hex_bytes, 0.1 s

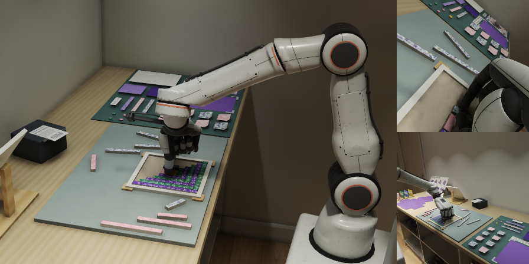R -37 758 1341, 0 100 0, 11 0 99, 1, tips 24 49 155, 26 79 157, 9 64 89, -14 60 80, -31 59 72. Base. Camera 782, 2 43 90, 100 -6 0

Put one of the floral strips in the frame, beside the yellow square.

7FE7F97FB800800800FFF800800800800800800800800800800800800800800800800800800
